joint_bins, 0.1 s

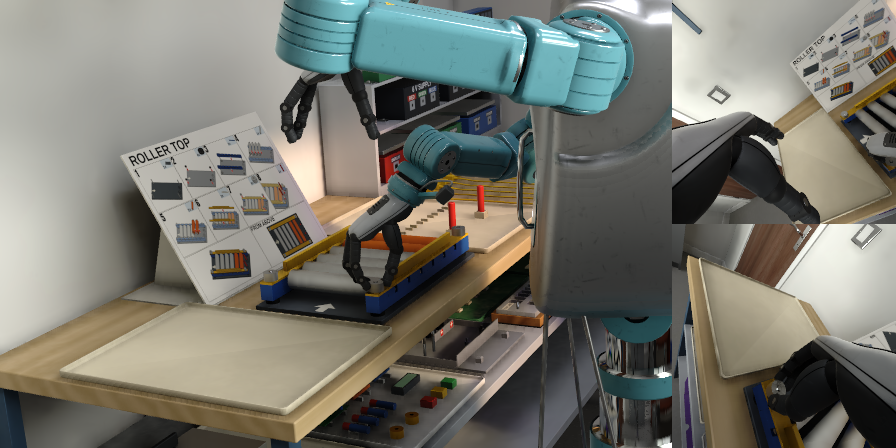R joints 38 29 -62 118 19 -77 43, 411 -52 69, -1 0 -100, 90 44 0, 16, tips 14 31 124, 21 64 125, 4 61 124. L joints 111 34 -86 128 71 -95 94, 412 88 336, 0 0 -100, -100 0 0, 96, tips 15 12 123, 21 -106 124, 4 -106 125. Torso joints 359. Base. Camera -131 1557 623, 34 -90 -26, -94 -33 -8

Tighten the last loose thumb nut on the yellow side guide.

123 112 130 122 104 101 154 4 128 127 128 128 128 128 129 129 128 128 128 128 128 128 128 128 255 128 128 128 128 128 128 128 128 128 128 128 128 128
